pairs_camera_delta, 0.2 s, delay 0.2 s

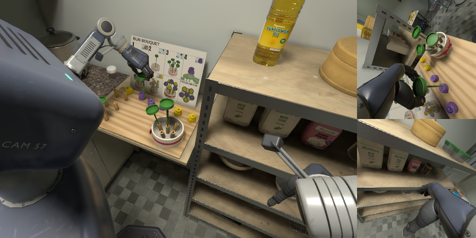R 260 162 430, -6 56 83, 86 -39 33, 96, tips 15 -12 123, 21 106 124, 4 106 125, -13 107 122, -28 104 102. L -165 -203 853, 13 41 90, -87 -40 30, 50, tips 15 -14 125, 24 -80 125, 6 -79 126, -10 -42 56, -22 -42 51. Base. Camera 699, 3 -69 -72

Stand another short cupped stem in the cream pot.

R: position x=+0 y=+0 z=+0 rotation rx=+0.1 ry=+0.0 rz=+0.0 thumb thumb_x=+0 thumb_y=+0 thumb_z=+0 | L: position x=+87 y=+27 z=-29 rotation rx=-2.6 ry=+8.5 rz=+10.8 grip=-15 thumb thumb_x=+0 thumb_y=-12 thumb_z=-1 index index_x=+0 index_y=+6 index_z=+0 middle middle_x=+0 middle_y=+7 middle_z=-1 ring ring_x=+0 ring_y=+0 ring_z=+0 little little_x=+0 little_y=+0 little_z=+0 | base forward=+0 left=+0 turn_left=+0.0
